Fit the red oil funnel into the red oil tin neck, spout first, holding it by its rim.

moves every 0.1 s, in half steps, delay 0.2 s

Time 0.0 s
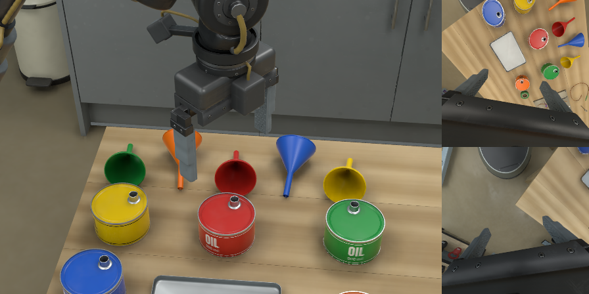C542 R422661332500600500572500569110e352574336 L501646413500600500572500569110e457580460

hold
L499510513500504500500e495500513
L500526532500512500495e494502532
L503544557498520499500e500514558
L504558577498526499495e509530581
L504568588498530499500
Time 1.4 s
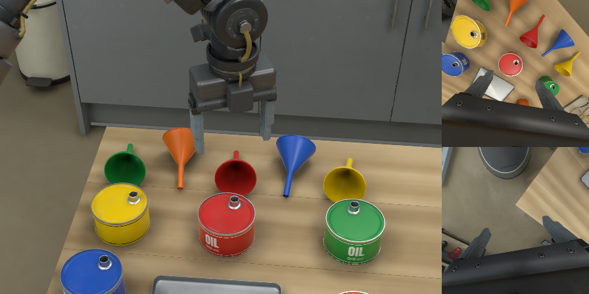C542 R422661332500600500572500569110e352574336 L502679455499600498596501527089e457596495

L501586567499530497500
L503578551501526498500
L502558529501518498500
L500532511502510501500
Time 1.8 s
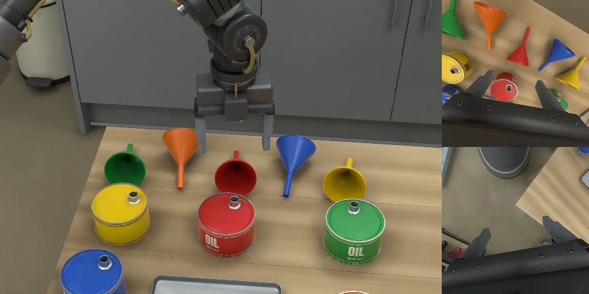C542 R422661332500600500572500569110e353574336 L503697470500600496600500505089e456606507

L499512502
hold
hold
L500502500
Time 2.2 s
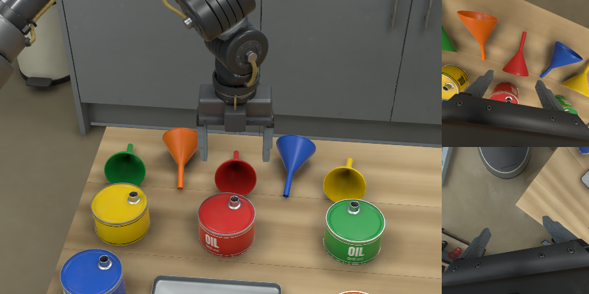C542 R422661332500600500572500569110e353574336 L503703472499600497600501498089e457610509

L501514498
L499530497
L501542498
L501548498
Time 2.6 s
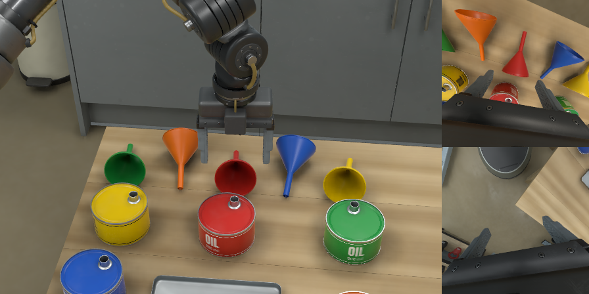C542 R422661332500600500572500569110e353574336 L503705472500600497600500498089e458611509

L501550498
L499544497
L498532499
L498518499
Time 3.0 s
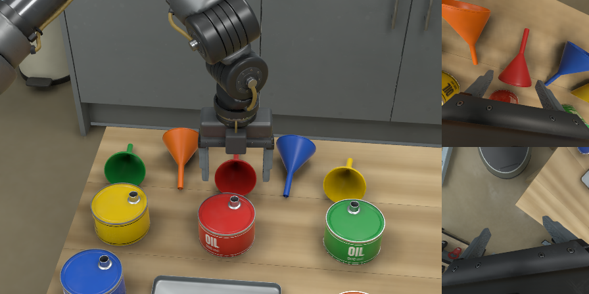C542 R422661332500600500572500569110e353574336 L504715472499600497600501498089e461617509

L500508500
hold
hold
L500500500499500497472
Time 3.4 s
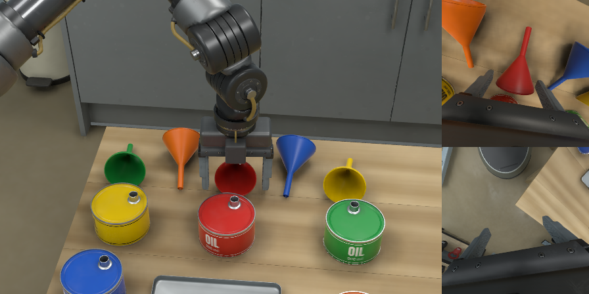C542 R422661332500600500572500569110e353574336 L503719472499600497600501498089e463620510

hold
L498498499500500500500
hold
hold
hold
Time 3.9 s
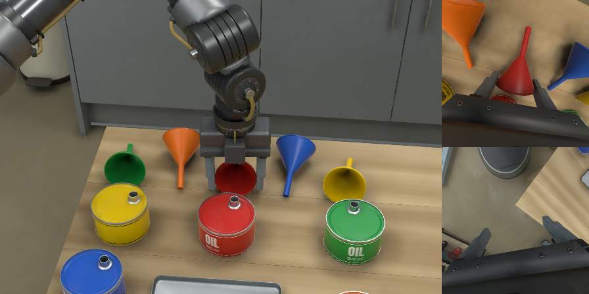C542 R422661332500600500572500569110e353574336 L503719472500600497600500498068e462620510

L500500500500500500493
L500500500500500500504
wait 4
L499470497496500500500
L500442494489500500500
L499430487477500499500
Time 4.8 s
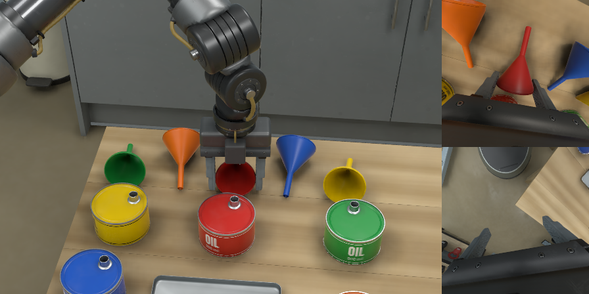C542 R422661332500600500572500569110e353574336 L503719472500600497600500498067e463620510

L497434481465500501500
L500438478461500502500
L501442477459500501500
L500446472459500501500
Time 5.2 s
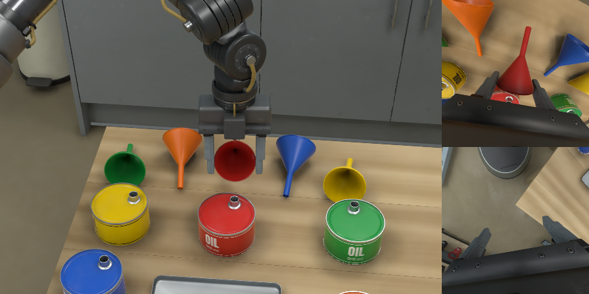C542 R422661332500600500572500569110e353574336 L503706469500598482600500499067e454615514

L499446470459500501500
L499450470459502501500
L498454471459500501500
L499458470459500501500
